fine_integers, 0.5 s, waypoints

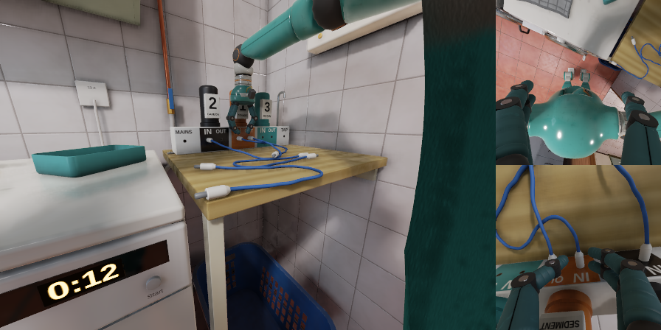R 542 -562 929, 6 -3 -100, 43 90 0, 29, tips 0 -24 146, 12 22 146, -12 22 147. L 304 -5 1259, 0 0 -100, 0 -100 0, 126, tips 0 75 145, 12 -74 147, -12 -74 147. Base. Camera 150 -75 948, 58 -78 -24, -80 -60 0
54211,-56193,92938,6752,30068,-237,2876,0,-2377,14576,1151,2203,14644,-1151,2216,14686,30447,-537,125858,31411,4,-8,12610,0,7514,14544,1151,-7407,14654,-1152,-7407,14654,0,0,0

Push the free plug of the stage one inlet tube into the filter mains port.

50434,-54905,94566,17316,25515,-471,2770,0,-2280,14509,1151,2199,14610,-1151,2194,14644,30422,-537,125868,31411,5,0,12610,0,7514,14544,1151,-7407,14654,-1151,-7407,14654,4,0,0
